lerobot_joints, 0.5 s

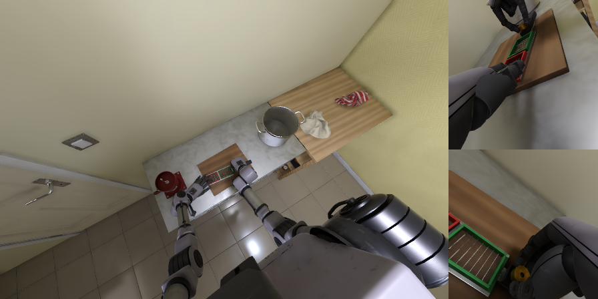R joints -11 -8 74 -21 -27 19, 377 -216 49, -1 1 -100, 99 -12 -1, 17, tips 15 31 124, 22 63 125, 5 63 125, -12 43 55, -28 40 51. L joints 9 -9 47 48 -47 -99, 373 46 -8, 7 -14 -99, -38 91 -15, 29, tips 55 -104 74, 30 -143 97, 5 -153 102, -20 -144 97, -44 -119 89. Torso joints 778. Base. Head -32 69. Camera 208 -30 1006, 31 -19 -93, -53 -85 0
{"right_j1.pos": -11.2, "right_j2.pos": -8.1, "right_j3.pos": 73.8, "right_j4.pos": -21.0, "right_j5.pos": -27.0, "right_j6.pos": 18.8, "right_grip.pos": 18, "right_thumb_x.pos": 15.1, "right_thumb_y.pos": 31.0, "right_thumb_z.pos": 124.1, "right_index_x.pos": 21.9, "right_index_y.pos": 63.0, "right_index_z.pos": 125.3, "right_middle_x.pos": 5.0, "right_middle_y.pos": 63.4, "right_middle_z.pos": 125.2, "right_ring_x.pos": -11.8, "right_ring_y.pos": 43.2, "right_ring_z.pos": 55.5, "right_little_x.pos": -27.7, "right_little_y.pos": 39.9, "right_little_z.pos": 51.1, "left_j1.pos": 8.5, "left_j2.pos": -8.6, "left_j3.pos": 47.4, "left_j4.pos": 48.0, "left_j5.pos": -46.7, "left_j6.pos": -99.1, "left_grip.pos": 30, "left_thumb_x.pos": 55.1, "left_thumb_y.pos": -103.9, "left_thumb_z.pos": 74.5, "left_index_x.pos": 30.3, "left_index_y.pos": -142.8, "left_index_z.pos": 96.8, "left_middle_x.pos": 5.0, "left_middle_y.pos": -153.4, "left_middle_z.pos": 101.9, "left_ring_x.pos": -20.1, "left_ring_y.pos": -144.5, "left_ring_z.pos": 97.4, "left_little_x.pos": -43.6, "left_little_y.pos": -119.4, "left_little_z.pos": 88.9, "t1.pos": 778.4, "forward.pos": 0.0, "left.pos": 0.0, "turn_left.pos": 0.0, "pan.pos": -31.9, "tilt.pos": 68.8}

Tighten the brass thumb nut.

{"right_j1.pos": -11.4, "right_j2.pos": -8.6, "right_j3.pos": 72.5, "right_j4.pos": -27.5, "right_j5.pos": -26.0, "right_j6.pos": 26.7, "right_grip.pos": 22, "right_thumb_x.pos": 15.0, "right_thumb_y.pos": 29.8, "right_thumb_z.pos": 124.2, "right_index_x.pos": 21.9, "right_index_y.pos": 64.3, "right_index_z.pos": 125.5, "right_middle_x.pos": 5.0, "right_middle_y.pos": 65.8, "right_middle_z.pos": 125.3, "right_ring_x.pos": -11.6, "right_ring_y.pos": 43.3, "right_ring_z.pos": 55.5, "right_little_x.pos": -27.5, "right_little_y.pos": 39.9, "right_little_z.pos": 51.0, "left_j1.pos": 9.1, "left_j2.pos": -9.3, "left_j3.pos": 45.8, "left_j4.pos": 43.7, "left_j5.pos": -45.6, "left_j6.pos": -96.3, "left_grip.pos": 15, "left_thumb_x.pos": 55.2, "left_thumb_y.pos": -103.9, "left_thumb_z.pos": 74.4, "left_index_x.pos": 30.3, "left_index_y.pos": -143.6, "left_index_z.pos": 96.0, "left_middle_x.pos": 5.0, "left_middle_y.pos": -131.6, "left_middle_z.pos": 119.9, "left_ring_x.pos": -20.5, "left_ring_y.pos": -144.4, "left_ring_z.pos": 97.4, "left_little_x.pos": -44.5, "left_little_y.pos": -121.8, "left_little_z.pos": 85.5, "t1.pos": 778.0, "forward.pos": 0.1, "left.pos": 0.1, "turn_left.pos": 0.0, "pan.pos": -31.9, "tilt.pos": 68.8}
